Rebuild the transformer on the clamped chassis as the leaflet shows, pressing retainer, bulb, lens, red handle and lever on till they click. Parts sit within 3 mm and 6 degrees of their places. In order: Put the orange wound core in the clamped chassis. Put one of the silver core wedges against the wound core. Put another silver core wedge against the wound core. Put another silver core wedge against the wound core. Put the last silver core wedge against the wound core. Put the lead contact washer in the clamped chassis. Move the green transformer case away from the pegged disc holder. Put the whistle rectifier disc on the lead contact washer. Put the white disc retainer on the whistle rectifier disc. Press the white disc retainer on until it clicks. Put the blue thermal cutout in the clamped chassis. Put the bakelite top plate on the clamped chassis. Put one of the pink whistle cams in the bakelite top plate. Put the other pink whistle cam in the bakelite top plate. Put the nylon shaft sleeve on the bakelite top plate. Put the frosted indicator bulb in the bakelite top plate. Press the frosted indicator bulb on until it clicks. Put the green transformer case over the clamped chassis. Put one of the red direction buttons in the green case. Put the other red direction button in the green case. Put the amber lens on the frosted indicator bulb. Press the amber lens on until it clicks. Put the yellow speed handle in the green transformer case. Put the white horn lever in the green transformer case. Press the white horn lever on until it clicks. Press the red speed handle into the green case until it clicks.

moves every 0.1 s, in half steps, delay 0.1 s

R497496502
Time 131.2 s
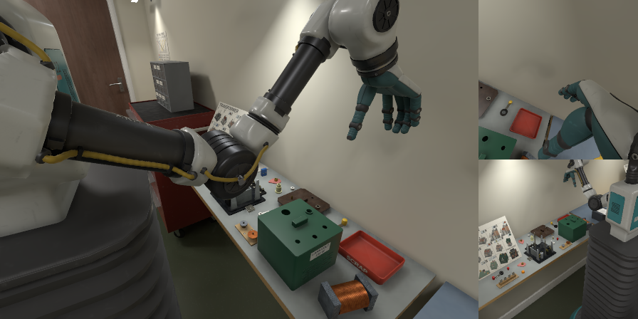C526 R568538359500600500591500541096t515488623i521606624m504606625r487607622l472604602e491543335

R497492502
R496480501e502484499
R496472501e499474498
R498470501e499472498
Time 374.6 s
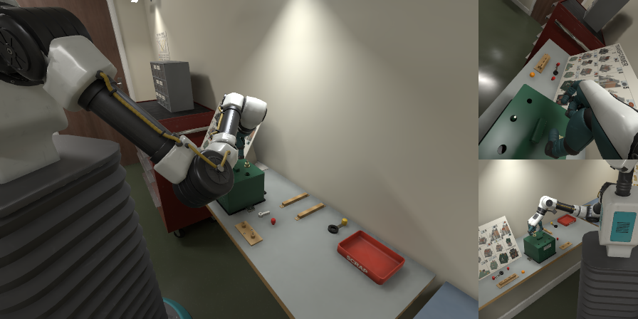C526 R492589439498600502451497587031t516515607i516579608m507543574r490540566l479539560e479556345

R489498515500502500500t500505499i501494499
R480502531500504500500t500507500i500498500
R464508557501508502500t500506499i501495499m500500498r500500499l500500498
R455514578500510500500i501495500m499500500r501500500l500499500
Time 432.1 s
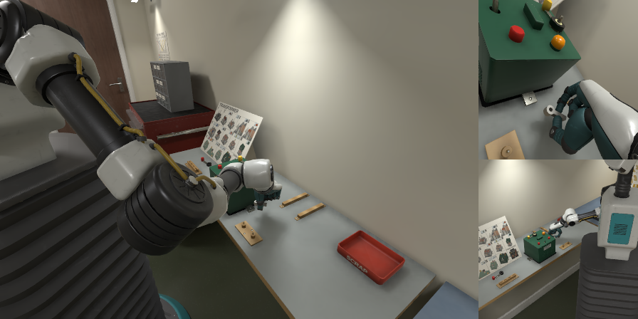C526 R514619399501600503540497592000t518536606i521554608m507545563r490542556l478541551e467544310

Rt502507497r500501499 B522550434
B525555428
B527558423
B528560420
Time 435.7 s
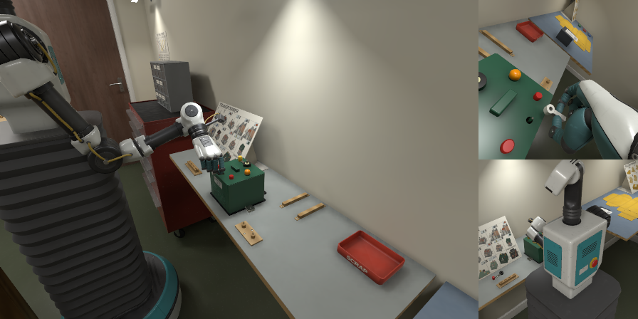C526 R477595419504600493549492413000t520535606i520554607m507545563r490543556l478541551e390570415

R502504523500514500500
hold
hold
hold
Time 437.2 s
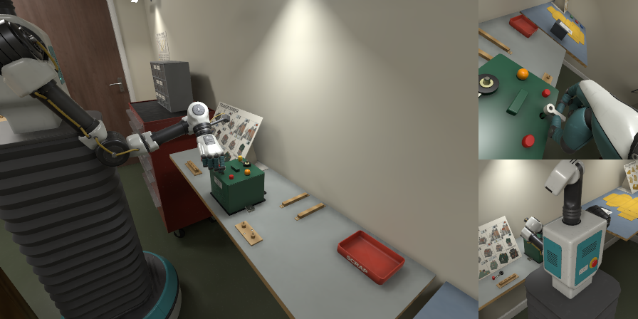C526 R477597421504600494546493411000t520536606i520554607m507545563r490543556l478541551e392569418

R497504500505484504500
R497508500504490502500
R497508500501494502500
R498508501501496502500
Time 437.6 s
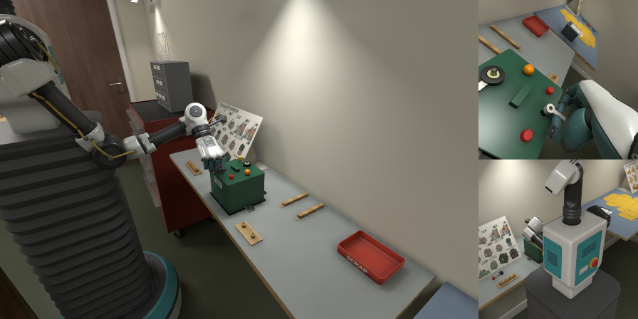C526 R477598421501600497555497416000t520536606i520554607m507545563r490543556l478541551e390570415

R497510502
R498510501
R498506501
hold
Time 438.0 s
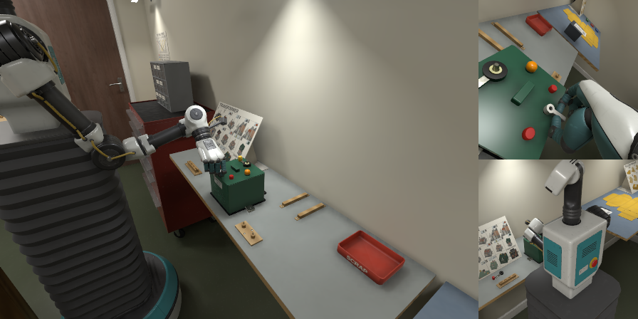C526 R477600422500600498556498417000t520535606i520554607m507545563r490543556l478541551e390570415

hold
R497498502500504500500
R497498502500508500500
hold
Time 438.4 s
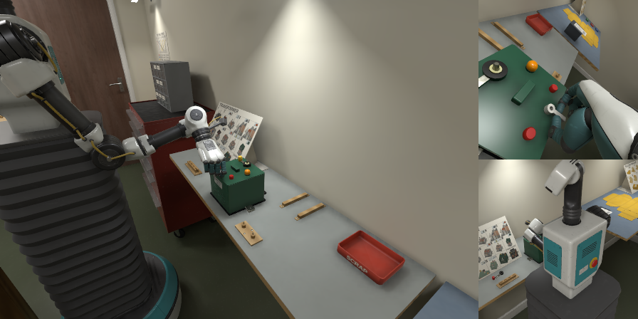C526 R477601422500600498555498416000t520536606i520554607m507545563r490543556l478541551e390570415

hold
R498496501t500505498i501495498
R497494500t500502499i500498499
Rt500499500i500501500
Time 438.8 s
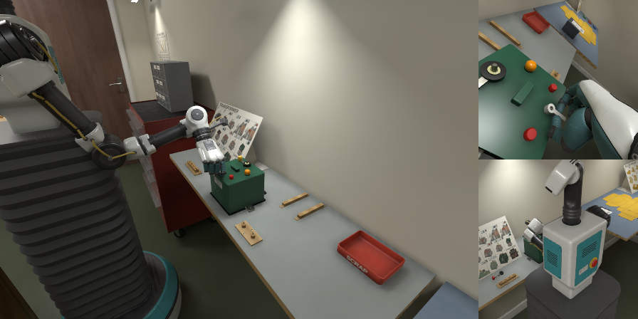C526 R477601422500600498553498415000t520536606i520554607m507545563r490543556l478541551e390570415

R498494501t500496501i499503500
R497492502t501496500i500504500
R497488502
R497482502t499500500i499504500m500499505r500499502l501498502
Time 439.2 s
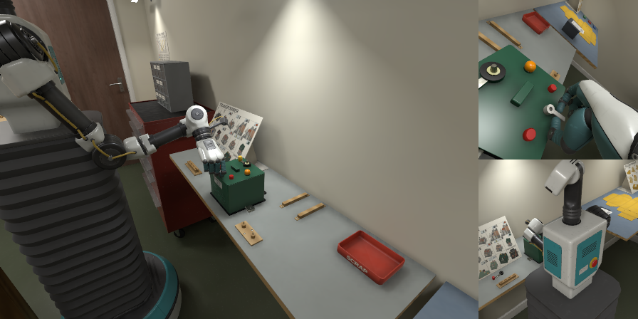C526 R477600422500600498553498415004t520532607i520557607m507545563r490543556l478541551e390570415

R498476501t498501500m500498507r500498506l500498505
R498478501t498501500m500498507r500499504l500498505
R498484501t498502500i499500500m500500507r500499508l500499506
R502490503t499503499i500497499m500501504r500499505
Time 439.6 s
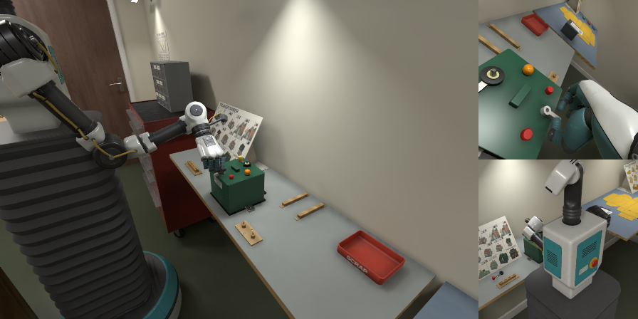C526 R477596422500600498553498415005t518532606i519561607m507543571r490541561l478539556e391570416

R510494507t500503500i500498500m500501503r500499504
R516498513503500500500t500502499i500498499m499500500
R519500513t500501501i500500501m500500501
R515500511t500501499i500498499m500500499
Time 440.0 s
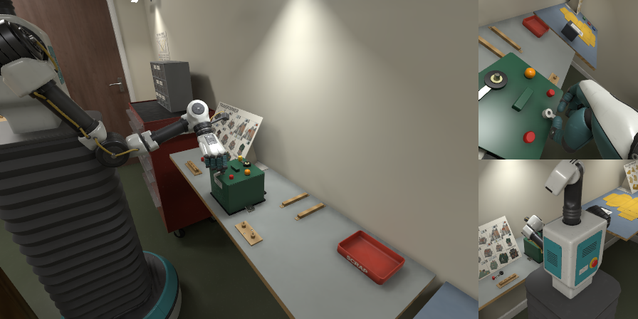C526 R479596423500600499553499415001t518535606i518559607m506544574r490540566l478539559e394568417

R507502507t501504498i501495498m500500497r500500497l501501498
Rt500500499i500499500m499500500r500501500l501500500
Rt500498501i500502501m500500502r500500501l500500501
Ri499503502m500500502
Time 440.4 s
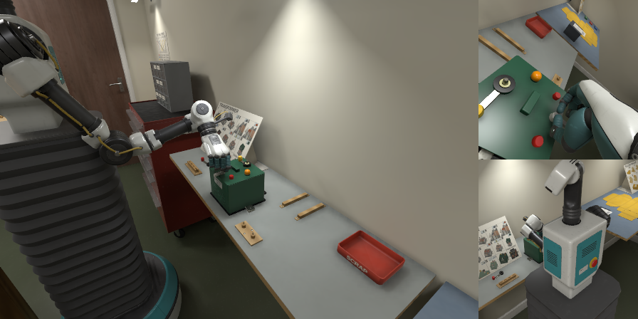C526 R481597425500600499553499415000t518537605i519557607m506543573r490540565l479539559e395567417

hold
hold
R498502501
R498510501
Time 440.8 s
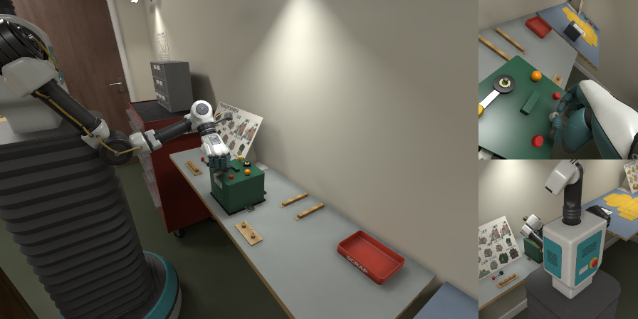C526 R481597425500600499553499415001t518535606i518559608m506543574r490540566l478539560e395568417

R498514501
R497514500
R497516500501498502500
R497518500i500499500
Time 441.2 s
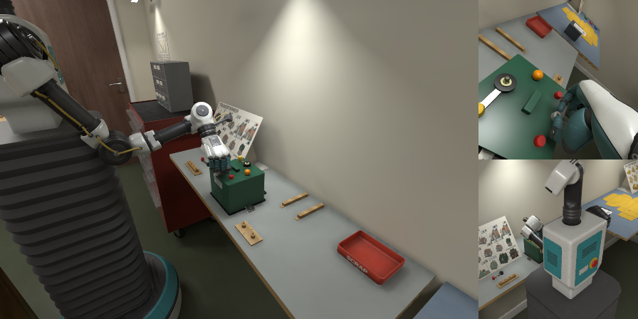C526 R481598425501600499553499415001t518536604i518559608m506543574r490540566l478539560e395568417

R497520500t500499503
R497520500
R497520500t500500502i500498499
R497522500t501502501i501496498m500500498r500500498l501500498
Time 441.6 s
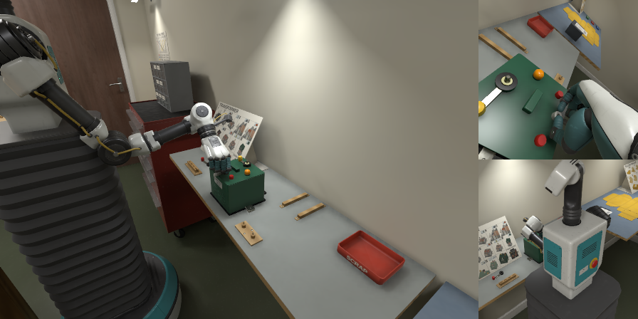C526 R481599425501600500554500416001t517536603i518560608m506543574r490540566l478539560e395568417

Rt501503501m500500497r500500497
Ri501495498m500500497r500500497l501500497
Rt501504501i501494498m500500497r500500497
Rm500500497r500500497l500500497
hold
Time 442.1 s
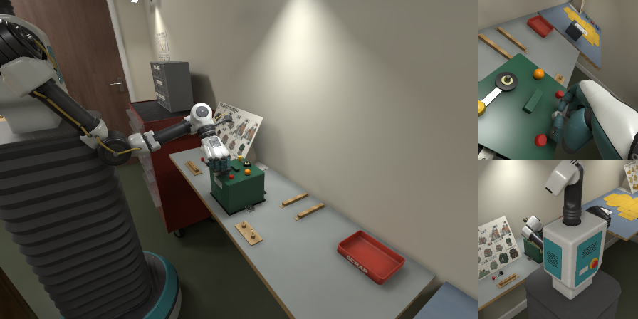C526 R481599425501600500554500416000t518536602i518560607m506544570r490540563l479539557e395568417

Rt501505501i501492497m500500497r500500497l500501498
R497514500
R497506500m500500497r500501497l501501498
R497492500
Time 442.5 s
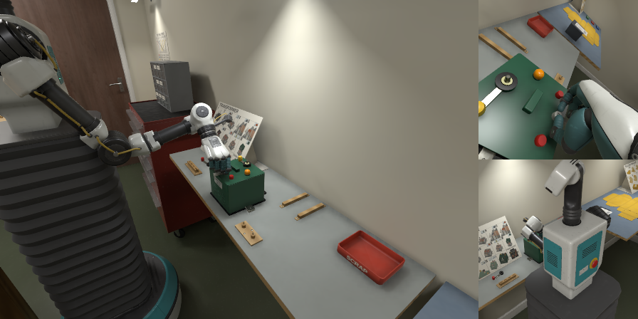C526 R481599425500600500554500416000t518539602i518558607m506544566r491540559l479540553e395568417

R497476502m500500497l500501498
R500460507500498500500
R503452515499494498500i501497499m500501499r499501499
R506460515499492498500t499496502i499504501m500500502r499500501l500500501
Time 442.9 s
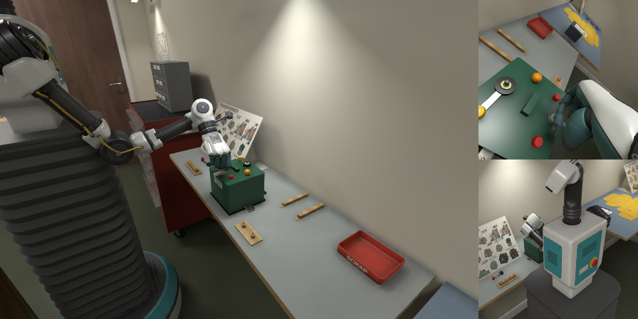C526 R482594425500600500555501416000t519541604i519553605m506544563r491541557l479541551e396567418

R508474514500492500500t499488503i498512502m500500507r500499506l500499503
R506486508t498484502i497517502m500499509r500499505l501498507
Rt499486502i498514501m500500507l500499506
Rt499491502m500500504r500500502
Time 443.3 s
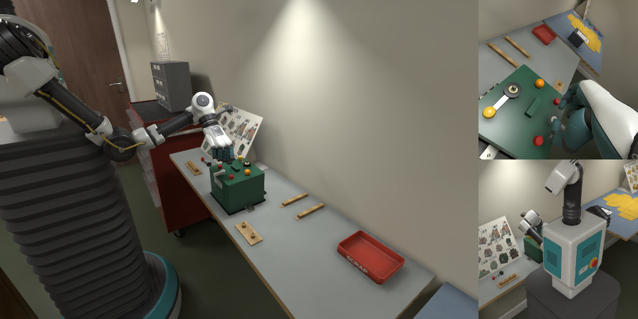C526 R484590427499600500558500419016t517525606i517570608m506543572r490540562l479539558e398565420

Rt500496500i500502500r500500502l500500502
Rt500499499r500500502
Rr500500502
Rr500500502
B499498505
B497494515
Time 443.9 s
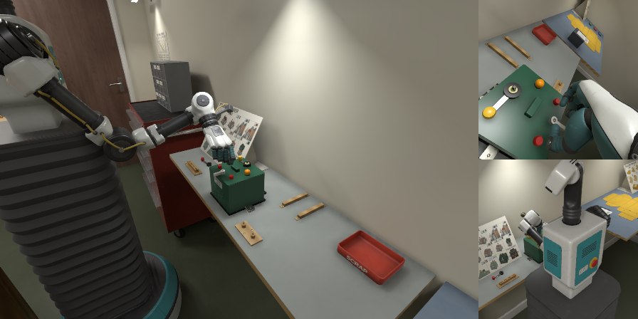C526 R484590428500600500558500419021t517522606i517572608m506543574r490540566l479539560e398566420

B495489526
B493485537
B492481546
B490477556
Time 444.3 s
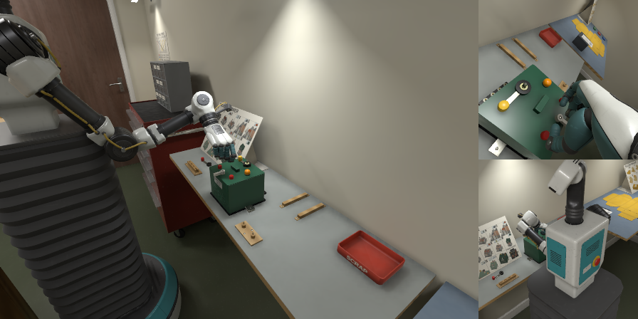C526 R484590433500600500563500423021t517522606i517572608m506543574r490540566l479539560e399566419

B489474563
B488471571
B487469576
B486468580
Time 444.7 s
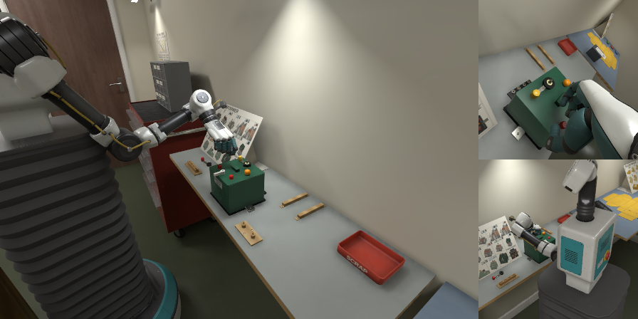C526 R483590450500600500578500437021t517522606i517572608m506543574r490540566l479539560e403566419

B486466583
B487466582
B486466582
B487467580
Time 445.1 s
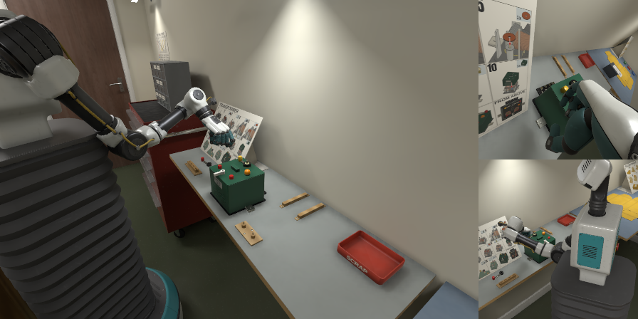C526 R478590466500600500589500455021t517522606i517572608m506543574r490540566l479539560e406565419

B487468578
B488471572
B489474564
B490477557
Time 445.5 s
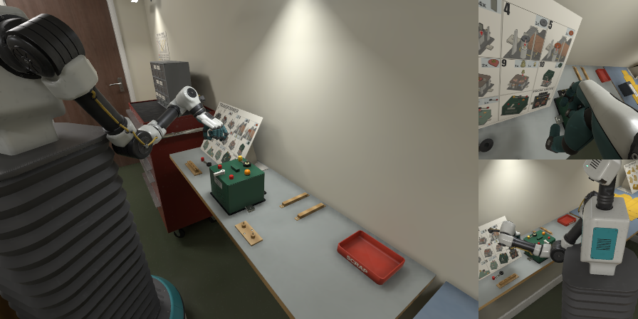C526 R469590482500600500597500476021t517522606i517572608m506543574r490540566l479539560e409565421

B491480548
B493484539
B495489528
B497493517
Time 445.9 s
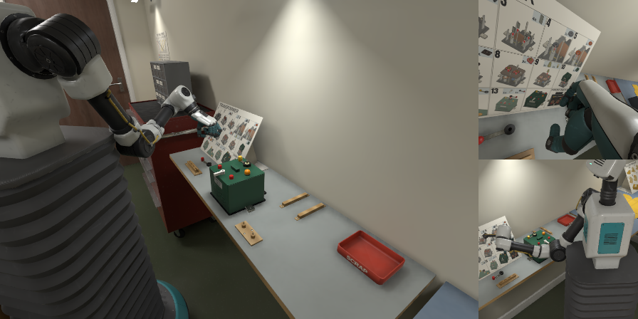C526 R461590492500600500600500491021t517522606i517572608m506543574r490540566l479539560e411565422

hold
hold
hold
hold
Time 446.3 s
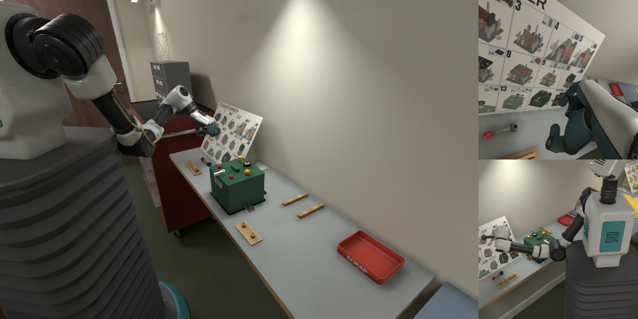C526 R460590493500600500600500493021t517522606i517572608m506543574r490540566l479539560e411565422

hold
R498510501
R495526506500498500500
R489552513
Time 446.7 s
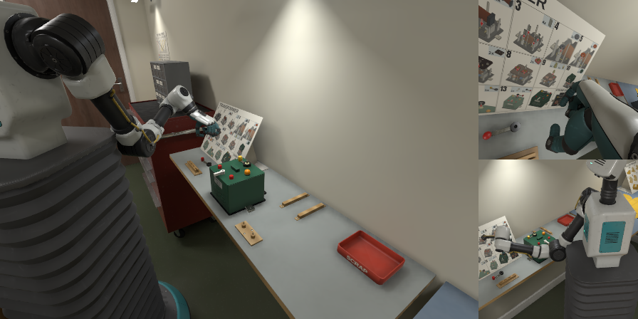C526 R460591493500600500600500493021t517522606i517572608m506543574r490540566l479539560e412566422

R488572518500496500500
R488588521
R489592523502496499500
R488590521502496499500
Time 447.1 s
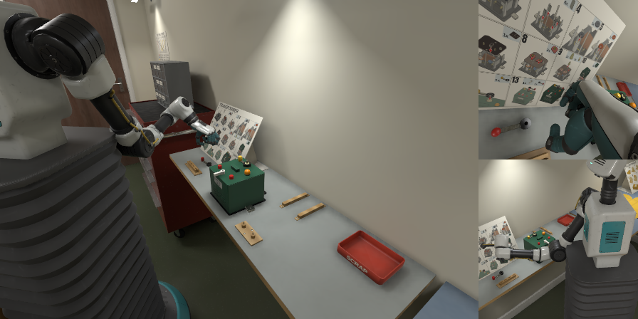C526 R458607497500600499600500495021t517522606i517572608m506543574r490540566l479539560e411565422

R488582521502496499500
R490562517
R493540510502498499500
R495518503
